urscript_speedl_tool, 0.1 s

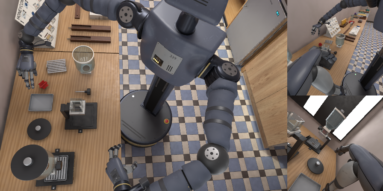R -436 1019 496, 1 88 -48, 13 -48 -87, 96, tips 15 -12 123, 24 105 124, 6 106 125, -10 40 66, -21 39 59. L 54 838 99, 39 76 52, 74 8 -67, 76, tips 15 -1 124, 23 -92 125, 7 -92 126, -10 -40 65, -21 -39 59. Base. Camera 2020, 13 91 40, 99 -15 0

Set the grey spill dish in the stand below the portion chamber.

speedl(in_tool([-0.005, -0.028, -0.010, 0.03, 0.05, 0.19]), a=5) # right
rq_move(0) # right
set_thumb([0.000, 0.000, 0.000]) # right
set_index([0.000, 0.000, 0.000]) # right
set_middle([0.000, 0.000, 0.000]) # right
set_ring([0.000, 0.000, 0.000]) # right
set_little([0.000, 0.000, 0.000]) # right
speedl(in_tool([0.000, 0.000, 0.000, 0.00, 0.00, 0.00]), a=5) # left
rq_move(53) # left
set_thumb([0.000, 0.000, 0.000]) # left
set_index([0.000, 0.000, 0.000]) # left
set_middle([0.000, 0.000, 0.000]) # left
set_ring([0.000, 0.000, 0.000]) # left
set_little([0.000, 0.000, 0.000]) # left
set_base([0.000, 0.000, 0.00])
